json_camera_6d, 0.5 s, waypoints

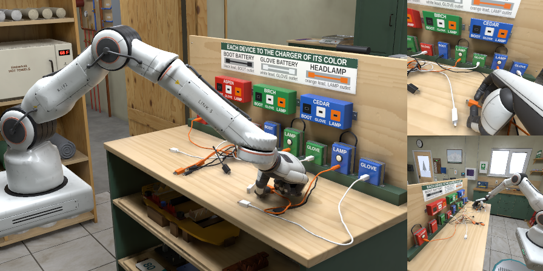R 196 162 1373, -12 72 68, 85 -27 44, 5, tips 24 48 155, 25 86 157, 9 61 106, -14 57 94, -30 56 85. Base. Camera 570, -2 -95 -30
{"arm": {"position": [0.196, 0.162, 1.373], "rotation": [-0.505, -0.637, 0.582, 0.854, -0.271, 0.444], "gripper": 0.005, "thumb": [0.024, 0.048, 0.155], "index": [0.025, 0.086, 0.157], "middle": [0.009, 0.061, 0.106], "ring": [-0.014, 0.057, 0.094], "little": [-0.030, 0.056, 0.085]}, "base": [0.000, 0.000, 0.000]}

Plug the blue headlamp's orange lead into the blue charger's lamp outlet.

{"arm": {"position": [0.197, 0.166, 1.375], "rotation": [-0.464, -0.647, 0.605, 0.862, -0.172, 0.478], "gripper": 0.000, "thumb": [0.024, 0.054, 0.154], "index": [0.026, 0.078, 0.157], "middle": [0.009, 0.062, 0.106], "ring": [-0.014, 0.057, 0.093], "little": [-0.030, 0.056, 0.085]}, "base": [0.000, 0.000, 0.000]}
